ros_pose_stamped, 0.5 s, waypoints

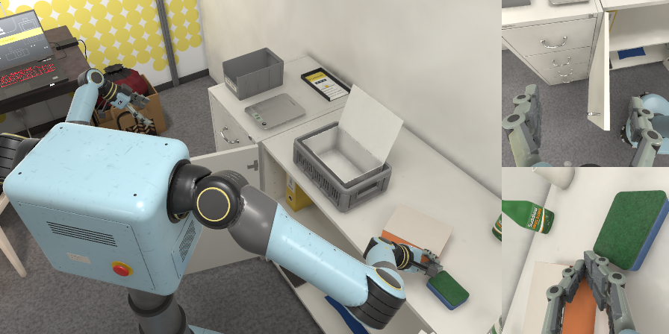R 296 -752 901, 39 -75 -54, -71 13 -69, 0. L 604 260 1040, 33 -57 -76, -86 -52 2, 104. Camera -481 -465 1987, 67 22 -71, 26 -96 -4
right_pose: {position: {x: 0.2956, y: -0.7518, z: 0.9006}, orientation: {x: 0.457, y: -0.749, z: 0.478, w: 0.032}}
right_gripper: {position: 0.0000}
left_pose: {position: {x: 0.6035, y: 0.2598, z: 1.0404}, orientation: {x: 0.819, y: -0.457, z: 0.298, w: 0.179}}
left_gripper: {position: 0.1040}

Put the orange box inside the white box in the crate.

right_pose: {position: {x: 0.3671, y: -0.8106, z: 0.8998}, orientation: {x: 0.502, y: -0.722, z: 0.476, w: 0.004}}
right_gripper: {position: 0.0010}
left_pose: {position: {x: 0.6036, y: 0.2599, z: 1.0403}, orientation: {x: 0.819, y: -0.457, z: 0.298, w: 0.179}}
